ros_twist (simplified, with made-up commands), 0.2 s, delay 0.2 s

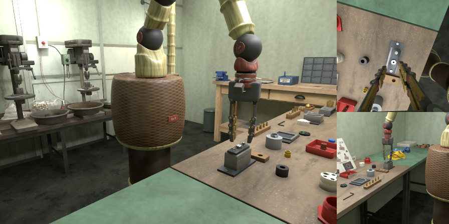R 590 -44 925, 1 0 -100, -93 -36 -1, 40. Base. Camera 963 -682 1174, -74 63 -23, 65 76 -1

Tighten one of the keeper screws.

twist: {linear: {x: -0.005, y: 0.015, z: -0.036}, angular: {x: -0.02, y: 0.00, z: 0.12}}
gripper: {position: 0.015}
cmd_vel: {linear: {x: 0.000, y: 0.000}, angular: {z: 0.00}}
